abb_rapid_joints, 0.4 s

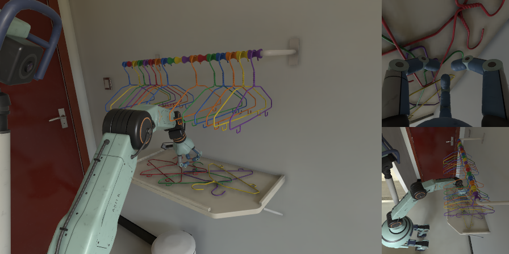R joints -24 28 67 -17 47 35, 653 240 44, 46 5 -89, 89 -8 45, 22, tips 0 -19 133, 17 10 133, -17 10 132. Torso joints 92. Base. Camera -122 -401 490, 75 60 -27, 61 -79 -7
MoveAbsJ [-23.9,28.4,67.5,-16.8,46.9,34.8], vmax, fine, tool0;
g_MoveTo 22.4;
Set_thumb [0.0,-18.9,132.7];
Set_index [16.6,9.8,132.5];
Set_middle [-16.7,9.9,132.3];
Set_torso [91.9];
Set_base [0.0,0.0,0.0];

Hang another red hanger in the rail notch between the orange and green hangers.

MoveAbsJ [-24.0,28.9,66.8,-16.6,47.3,34.4], vmax, fine, tool0;
g_MoveTo 22.6;
Set_index [17.3,10.0,132.6];
Set_middle [-16.2,9.3,132.6];
Set_base [0.0,0.1,0.0];
